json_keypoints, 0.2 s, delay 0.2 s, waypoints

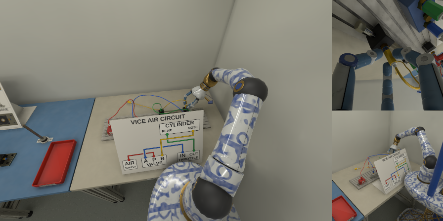R 578 -81 92, -6 54 -84, -28 80 53, 21, tips 0 -18 146, 16 9 146, -16 9 145. Base. Head -8 50. Camera 17 139 735, 64 -9 -77, -14 -99 0
{"arm": {"points": [585.1, -145.6, 193.3, 583.8, -97.1, 81.7, 572.3, -64.7, 103.2], "thumb": [0.0, -18.2, 146.1], "index": [16.2, 8.7, 145.7], "middle": [-16.0, 8.7, 145.5]}, "base": [0.0, 0.0, 0.000], "head": [-0.140, 0.872]}

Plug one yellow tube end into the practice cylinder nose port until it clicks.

{"arm": {"points": [580.5, -104.7, 221.4, 584.7, -97.7, 99.2, 570.1, -52.4, 111.1], "thumb": [0.0, -21.0, 146.4], "index": [20.3, 12.1, 147.1], "middle": [-19.6, 11.2, 146.5]}, "base": [0.0, -0.4, 0.000], "head": [-0.140, 0.870]}
